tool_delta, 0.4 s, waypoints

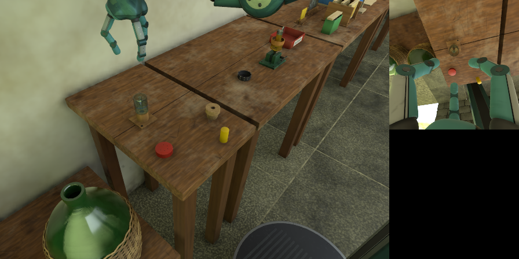R -158 340 672, 0 100 0, 100 0 8, 67, tips 0 -42 152, 36 21 153, -36 21 153. Base. Camera 593, 2 69 73, 100 -3 0

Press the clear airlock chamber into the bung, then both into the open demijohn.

R500499603500500500501t500499501i500500500m500500500
